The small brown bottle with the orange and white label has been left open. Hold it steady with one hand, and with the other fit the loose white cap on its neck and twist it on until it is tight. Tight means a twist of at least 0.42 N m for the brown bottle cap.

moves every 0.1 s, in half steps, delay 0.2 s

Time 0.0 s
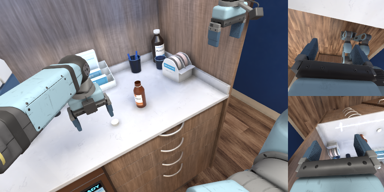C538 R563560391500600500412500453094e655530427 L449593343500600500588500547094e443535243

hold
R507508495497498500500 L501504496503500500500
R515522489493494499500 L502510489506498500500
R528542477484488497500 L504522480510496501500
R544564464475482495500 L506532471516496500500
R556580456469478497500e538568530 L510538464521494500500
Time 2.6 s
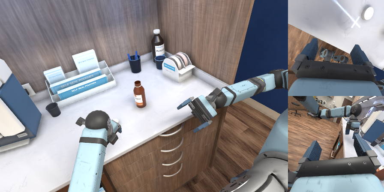C538 R523618361417488446458450576094e655634426 L448635356492595531558479578094e444630247

R402522608467576493500 L496504573483494496500e486478593
R414528616467578493500 L494500574484494494500e484462589
R429534616465582491500 L497498574481494494500e487456589
R446542612464584490500 L497496571483494496500e491454584
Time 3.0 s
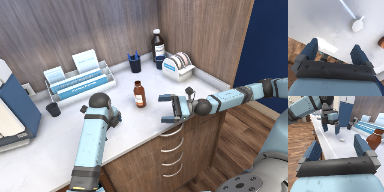C538 R500622383401486502506473596094e640641420 L447636373495598518553488584094e442631270

R466542598465580491500 L497494566485494495500e493450576
R483540575470570492500 L496494557487494494500e495450564
R494532550478552495500 L499496541490496497500e498462548
R498520530485534495500 L499496526494498498500e499478528
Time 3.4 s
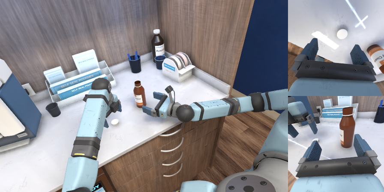C538 R490632406419501559559495581094e623651405 L446636388499600504549497587094e439621289

R501508514493518496500 L500498513498500499500e500490513
hold
hold
hold
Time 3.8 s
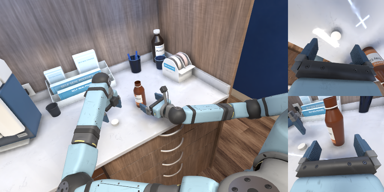C538 R489636412434509575575500566094e615654397 L445635393500600500548500588094e439615297

hold
R486500517 L500518500500500500491
R470502535 L500538500500500500477
R456506552 L498556499
R449506559 L498566499500500500471
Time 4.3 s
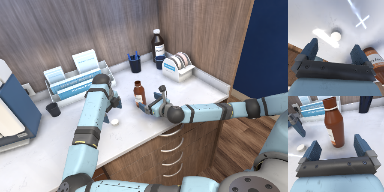C538 R487636414435509575575500566094e614653397 L445638393500600500548500588094e439616297

R454506553 L500558500
R466504539500500500460 L500542500500500500460
R485502521500500500460 L501522498500500500460
R496498505500500500460 L503506500500500500460
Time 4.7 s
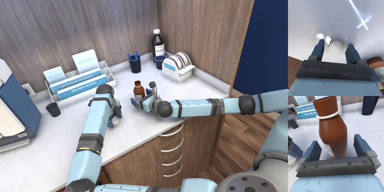C538 R477637426435509575575500566094e607647398 L445651393500600500548500588051e440620295

R500500500500500500460 L502504501
R500500500500500500460
R500502500500500500490
R499502502500500500490 L500500500
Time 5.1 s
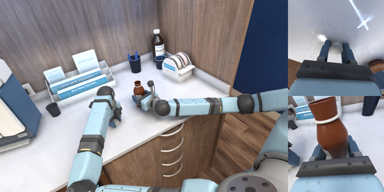C538 R476637427435509575576500565057e605646398 L445652393500600499548500588036e441622295

R499502502500500500490 L500484500502492501500
L500460503500480500500
R500502500 L503428505500466500500e494474516
L511404509500456500500e486444520
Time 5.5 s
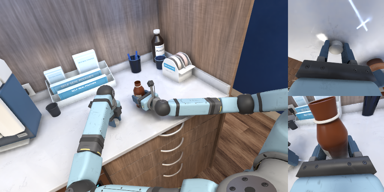C538 R476637427435509575576500565057e605646398 L445649393500600500543500590036e441621295

L520390517500448500500e479412527
L529388528500444500500e483396535
L543398539498444499500e494394547
L557410554500442497500e507402559
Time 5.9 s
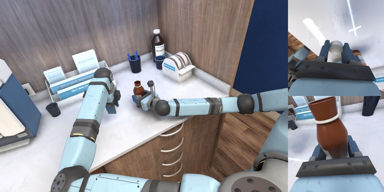C538 R476637427435509575576500565057e605645398 L449628396499600500509500600036e438609299

L570432566501442498500e524434573
L579454573502444501500e538462582
L582478576500446500500
L576492571500450500500
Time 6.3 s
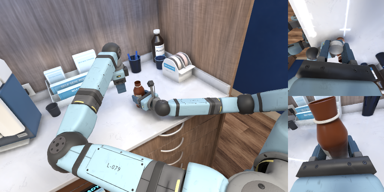C538 R476637427435509575576500565057e605646398 L462610409500600500465500594036e439589312

L558504552500464500500
L537504534502478501500
L517504517503488500500
R500502500
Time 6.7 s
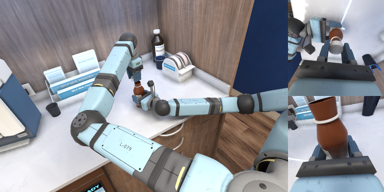C538 R476637427435509575576500565057e605645398 L477608423500600499437501577036e449587329

L500500500
L500500500
L500502500500500500509
L498510499
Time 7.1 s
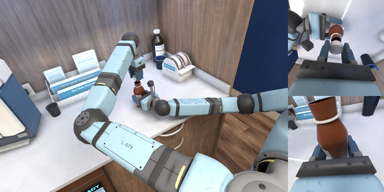C538 R476637427435509575576500565057e605645398 L479608424500600500434500575036e451588332

L497520500
L497526500
L500528500
L500526500
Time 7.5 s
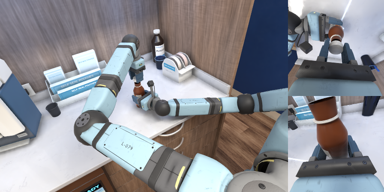C538 R476637427435509575576500565057e605645398 L478611424500600500434500575037e450589331

L500522500500504500500e498504499
L499512502500522500500e498498499
L500506500500546500500e498496499
L499506502500572500500
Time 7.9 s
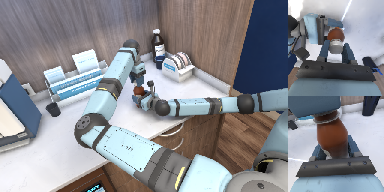C538 R476637427435509575576500565057e605645398 L478616424500600500437500577037e450591330

L499506502500594500490
L499506502500604500500
L499506502500604500500e497488497
L499506502500604500500
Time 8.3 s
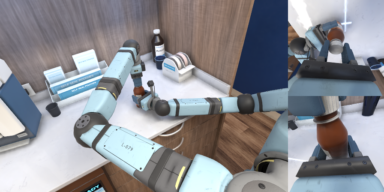C538 R476637427435509575576500565057e605645398 L478616424500600500491500600037e450590330

L499504502500604500500
L499504502500604500500
L499504502500604500500
L499504502500604500500e498492499
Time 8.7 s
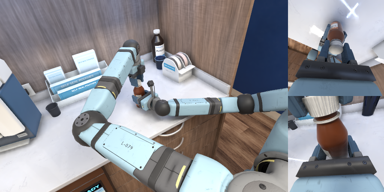C538 R476637427435509575576500565057e605645398 L478616424500600500565500576036e450588330

L499504502500604500500
L499504502500604500500
L500504503500604500500e498494496
L502504501500604500500
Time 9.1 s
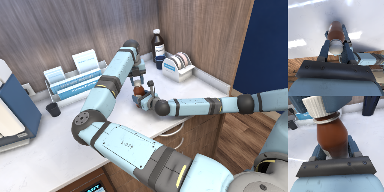C538 R476637427435509575576500565057e605646398 L478616424500600500600500506036e450587330

L500504500501604498500
L500504500501604498500e497494497
L502504501500604500500
L502504501500604500500
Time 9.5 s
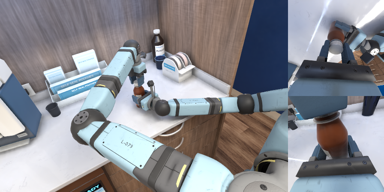C538 R476637427435509575576500565057e605645398 L478617424500600500574500432036e449586330

L500504503500604500500
L500504500501604498500e498498499
L500504500501604498500
L500504500500604500500
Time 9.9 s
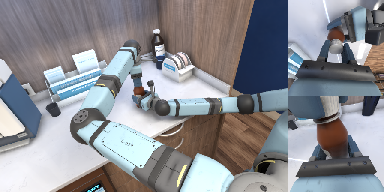C538 R476637427435509575576500565057e605646398 L478617424499600500503500400036e449586330

L502504501498602499500e500496500
L502504501498602499500
L500504500500602500500
L500502500500586500500
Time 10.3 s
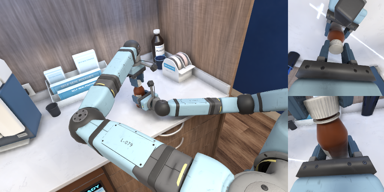C538 R476637428436509576577500564057e605645398 L478617424500600500431500427036e449584330

R498502499500494500500 L500502500500564500500e498494499
L500502500498538499500
L501504498498518499500
hold
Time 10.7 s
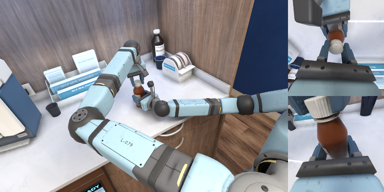C538 R476637427437509577577500563056e604646397 L478617424499600500404500472036e449584329

hold
L502504501498506499524
hold
hold
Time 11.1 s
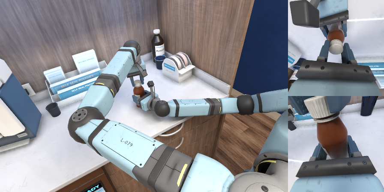C538 R476637427437509577577500563056e604646398 L478617424500600500403500474036e449584329

L498500499
R500500503500500500538 L498490499500502500512
L501478498
L504462495
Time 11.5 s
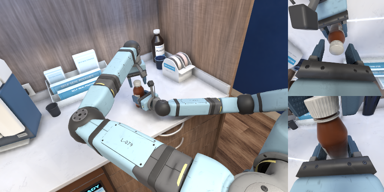C538 R476637427435509575575500566056e605646398 L478617424500600500403500477070e449584330

R500500500 L506446487
R507498492 L508438475
R515496479 L511442465
R527492465 L514450456e484474476
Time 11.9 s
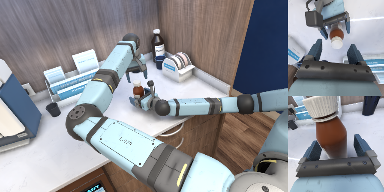C538 R476637427435509575575500566094e605646398 L479607422500600500403500477072e449581329

R538488456 L516458451e479474466
R544482451 L518468452e480468465
R543476450 L513480461e485470471
R536474457 L507490477e492484482
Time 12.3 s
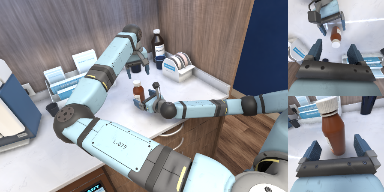C538 R483635419435509575575500566094e610649398 L483597412500600500403500477072e445575324

R526474470 L502496491
R516482482
R507490492
R501498498
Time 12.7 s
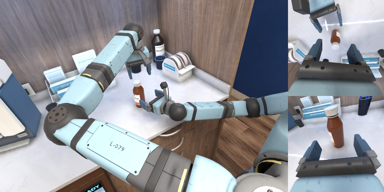C538 R490630411435509575575500566094e614653398 L484595408500600500403500477072e443571319

hold
hold
hold
hold
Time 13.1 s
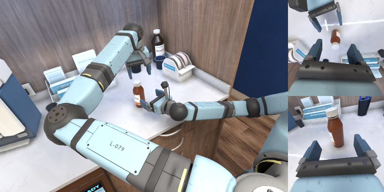C538 R491629410435509575575500566094e614653398 L484595408500600500403500477072e443571319

hold
hold
hold
hold
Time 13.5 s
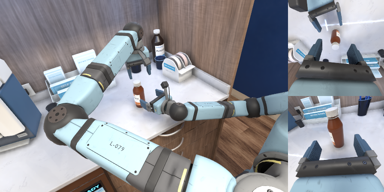C538 R491629410435509575575500566094e614653398 L484595408500600500403500477072e443571319

done
